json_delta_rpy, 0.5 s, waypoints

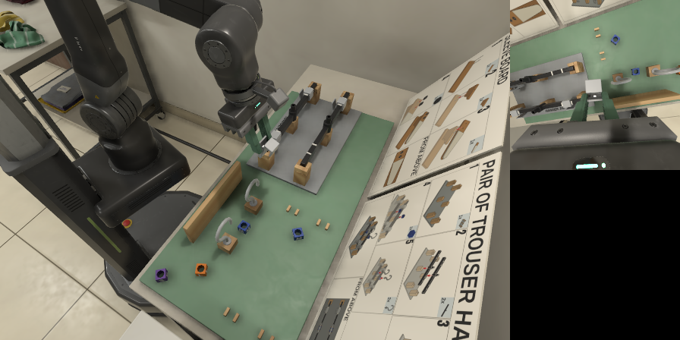R 212 -425 176, 14 -15 -98, -98 -12 -12, 25. Base. Camera -84 -746 630, 40 48 -78, 72 -69 -5

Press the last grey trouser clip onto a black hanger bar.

{"arm": {"position": {"x": 107.3, "y": -0.3, "z": -46.5}, "rotation": {"roll": -18.4, "pitch": 3.9, "yaw": 6.6}, "grip": 0.00}, "base": {"forward": 0.1, "left": 0.1, "turn_left": 0.0}}
